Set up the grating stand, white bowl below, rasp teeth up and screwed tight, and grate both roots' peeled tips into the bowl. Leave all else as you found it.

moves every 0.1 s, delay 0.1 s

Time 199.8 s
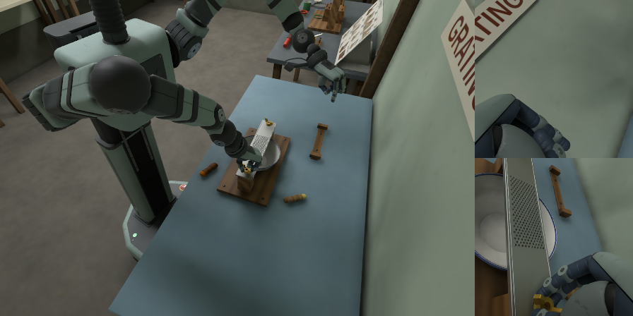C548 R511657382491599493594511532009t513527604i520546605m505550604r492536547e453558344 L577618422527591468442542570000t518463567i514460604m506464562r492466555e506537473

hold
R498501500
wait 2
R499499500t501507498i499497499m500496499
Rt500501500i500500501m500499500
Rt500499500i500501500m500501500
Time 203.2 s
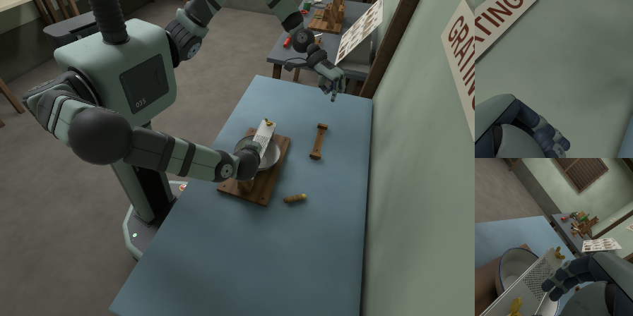C548 R511645382506597525524474594026t512520605i520558605m505559605r492534555e447569327 L577618422527591468442542570000t518463567i514460604m506464562r492466555e506537473

Rt534521493i502528498m501522503r500499513
Rt543538480i502548487m500548496r497521540
Rt532550467i501547480m498560483r494563540
Rt503552461i500534479m498543482r494583517
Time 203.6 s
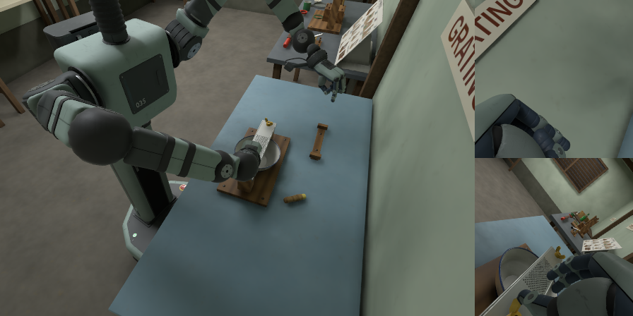C548 R511646382506597525524474594034t543536600i522585604m506580609r492533571e447569327 L577618422527591468442542570000t518463567i514460604m506464562r492466555e506537473

Rt490535473m498521487r496571488
Rt490515489i500504497m499508493r499529487
Rt498500501i498495506m500499501r500508494
Rt497488508i493468521m499470514r501485509
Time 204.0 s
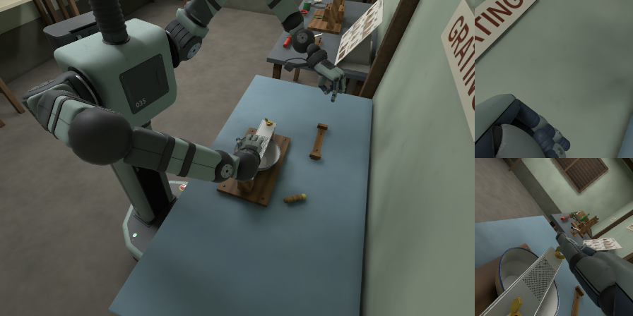C548 R511646382506597525524474594023t550585563i522618584m504623591r485617587e447569327 L577618422527591468442542570000t518463567i514460604m506464562r492466555e506537473

Rt490477511i492442523m500427505r503442510
Rt479467506i495434514m501420475r506420482
Rt473463496i499450502m502444461r505436462
Rt480474493r504471459
